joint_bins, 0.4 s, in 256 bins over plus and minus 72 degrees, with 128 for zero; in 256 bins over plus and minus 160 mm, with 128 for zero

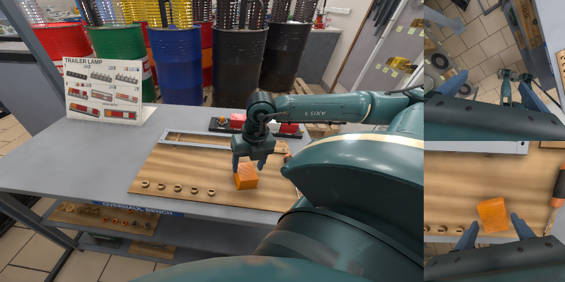R joints 77 95 -84 135 -95 84 74, 285 -362 78, 1 -1 -100, -54 -84 0, 70. L joints 143 61 -114 92 117 -112 31, 401 361 356, 0 -1 -100, 0 -100 1, 110. Torso joints 299. Base. Head -40 40. Camera 94 -55 477, 58 -49 -65, -64 -77 0

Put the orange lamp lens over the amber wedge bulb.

125 127 126 127 125 124 129 163 128 128 128 128 128 128 128 255 128 128 128 128 128 128
